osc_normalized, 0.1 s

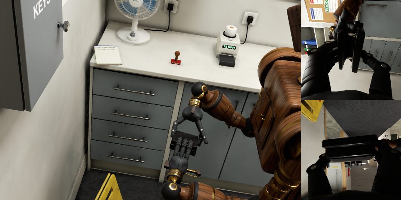R 423 -63 895, 14 80 -58, -99 17 0, 97, tips 0 -58 146, 23 62 147, 0 57 147, -23 89 140. L 430 -5 890, -16 -98 11, 1 -11 -99, 48, tips 0 32 144, 23 -34 146, 0 -34 146, -23 -34 146. Camera 584 1136 1949, 1 -81 -59, -99 -10 12

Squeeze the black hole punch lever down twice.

[0.000, 0.000, 0.000, 0.000, 0.000, 0.000, -0.30, 0.000, 0.000, 0.000, 0.000, 0.000, 0.000, 0.000, 0.000, 0.000, 0.000, 0.000, 0.000, 0.002, -0.001, 0.000, -0.004, 0.003, 0.003, 0.48, 0.000, -0.018, -0.009, 0.000, 0.028, -0.007, 0.000, 0.028, -0.007, 0.000, 0.028, -0.007]
